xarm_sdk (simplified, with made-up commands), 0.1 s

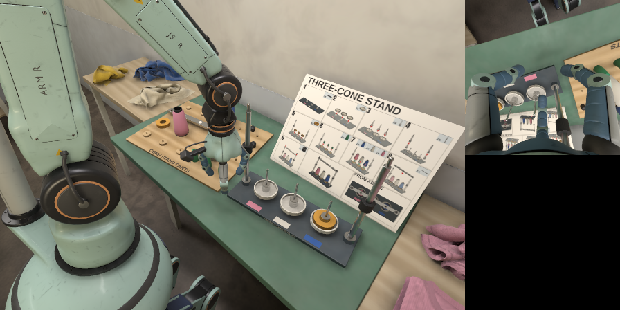R 215 -135 914, 0 -1 -100, 82 57 0, 68, tips 0 -42 146, 36 21 146, -37 21 146. Base. Camera -157 -409 1397, 62 42 -66, 55 -84 -1
arm.set_servo_cartesian([214.8, -135.3, 913.8, -179.8, 0.7, 124.7])
arm.set_gripper_position(405)
arm.move_thumb(0.0, -41.5, 146.2)
arm.move_index(36.2, 21.0, 146.1)
arm.move_middle(-36.8, 20.7, 146.1)
base.move(0.0, 0.0, 0.0)

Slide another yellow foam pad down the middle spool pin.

arm.set_servo_cartesian([231.6, -82.7, 916.7, -180.1, 0.1, 123.7])
arm.set_gripper_position(406)
arm.move_thumb(0.0, -41.6, 146.2)
arm.move_index(36.0, 20.9, 146.1)
arm.move_middle(-36.7, 20.6, 146.2)
base.move(-0.1, -0.1, 0.0)
